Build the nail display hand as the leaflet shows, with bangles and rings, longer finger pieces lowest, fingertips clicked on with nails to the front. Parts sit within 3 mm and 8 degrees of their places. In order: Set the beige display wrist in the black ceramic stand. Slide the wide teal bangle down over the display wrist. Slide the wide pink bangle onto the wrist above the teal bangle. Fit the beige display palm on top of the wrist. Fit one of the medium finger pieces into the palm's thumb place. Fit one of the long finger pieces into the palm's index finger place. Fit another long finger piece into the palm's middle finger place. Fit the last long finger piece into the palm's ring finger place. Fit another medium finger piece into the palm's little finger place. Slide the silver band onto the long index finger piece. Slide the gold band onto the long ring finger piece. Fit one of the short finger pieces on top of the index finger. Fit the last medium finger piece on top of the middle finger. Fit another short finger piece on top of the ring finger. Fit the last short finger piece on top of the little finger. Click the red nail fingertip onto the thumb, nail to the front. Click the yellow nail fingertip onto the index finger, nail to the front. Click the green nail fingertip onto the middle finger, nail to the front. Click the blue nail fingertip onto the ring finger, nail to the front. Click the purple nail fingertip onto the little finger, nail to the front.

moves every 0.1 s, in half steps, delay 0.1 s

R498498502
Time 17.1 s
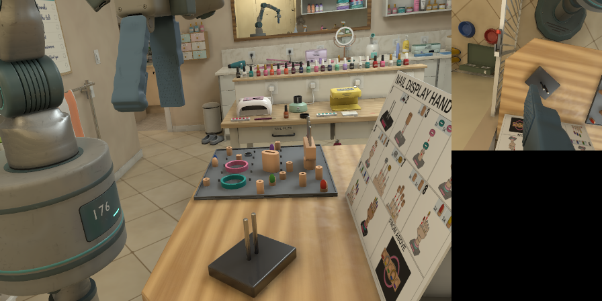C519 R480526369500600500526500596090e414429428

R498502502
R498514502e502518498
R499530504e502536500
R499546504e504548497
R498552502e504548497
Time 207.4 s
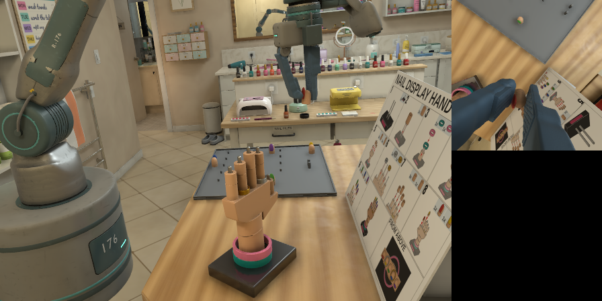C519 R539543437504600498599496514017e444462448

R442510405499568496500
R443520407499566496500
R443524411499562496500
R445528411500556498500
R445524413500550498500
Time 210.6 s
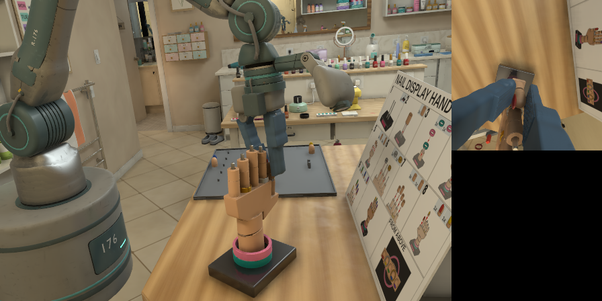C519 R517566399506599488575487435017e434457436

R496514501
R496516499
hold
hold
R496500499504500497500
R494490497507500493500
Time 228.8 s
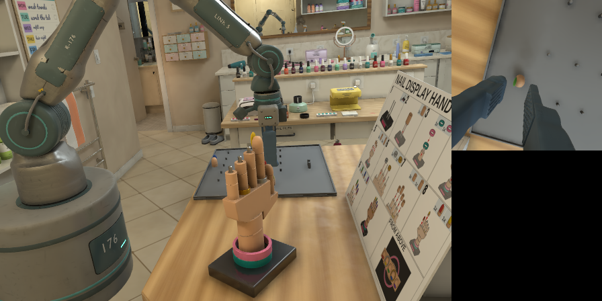C519 R521589471500600499507501600029e448465461

hold
hold
R497496496
hold
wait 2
R498512498
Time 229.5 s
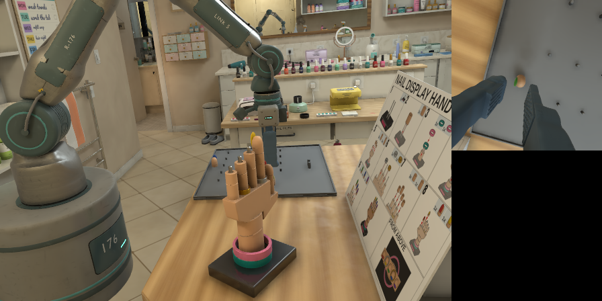C519 R521589471500600500507500600029e448465461

R498528498
R498542498
R498544498
R498540498
R498530498
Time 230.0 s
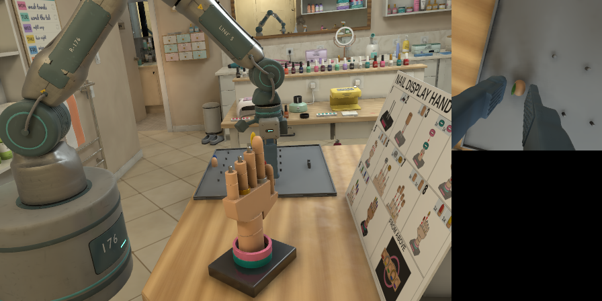C519 R521598471500600500507500600029e452468462

R497518496
R497508496
R497502496
hold
hold
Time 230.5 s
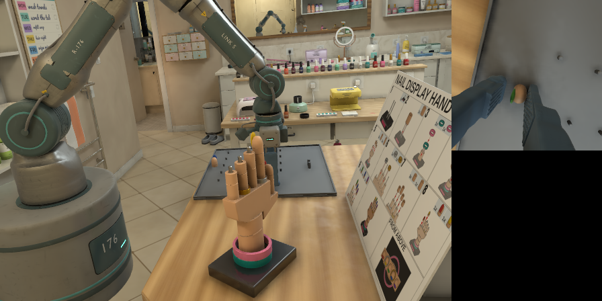C519 R521602470500600500507500600029e454471462

R498498498500500500471
hold
hold
hold
hold
hold
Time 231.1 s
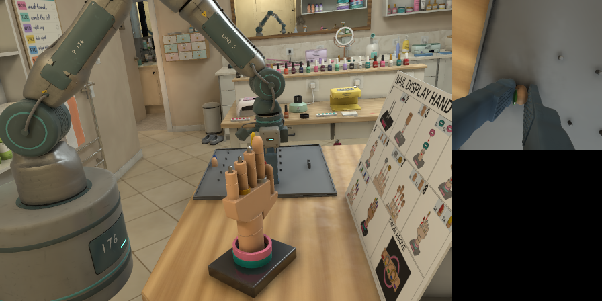C519 R521602470500600500507500600017e455471462

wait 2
R497466496500506500500
R495436491500516500500
R492410473500530498500
R487406453500542498500
R487404437500552498500
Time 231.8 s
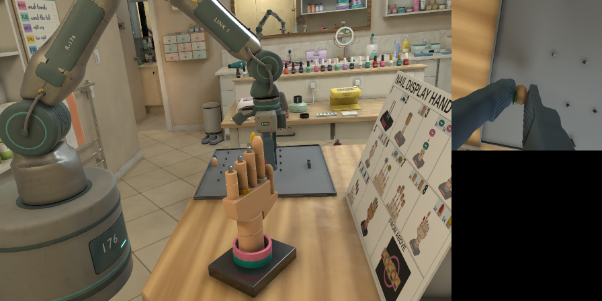C519 R521590467501600499522500598017e449466460

R486410429500558500500
R485416423498564498500
R483420422498566498500
R480424418498570498500
R482426414500572498500
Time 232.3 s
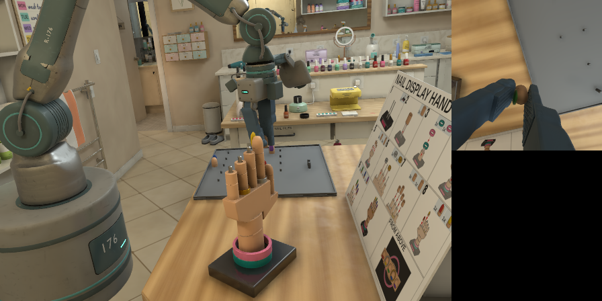C519 R517568448502600499570499572017e435456452

R483430409499572496500
R483432409497572496500
R481434408497574496500
R481436408499572496500
R479442404499570496500
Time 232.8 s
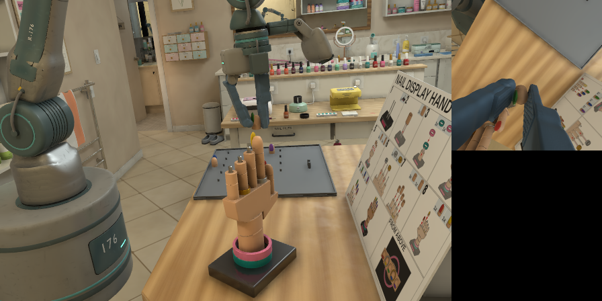C519 R513551425504600497599496514017e425452446

R478446402500568498500
R480450400500566498500
R480458398499562496500
R479474396499558496500
R478492400499552496500
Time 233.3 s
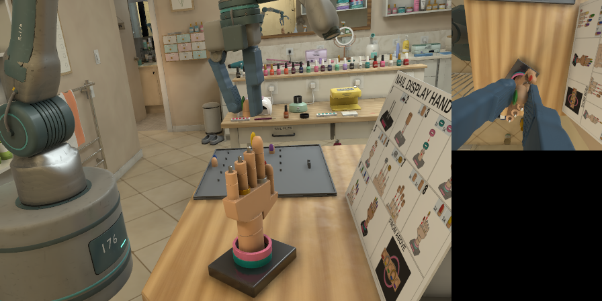C519 R508539400506600496590493457017e420451439

R484518426500540498500
R490536457498528498500
R496530484
R498512498498504500500
hold
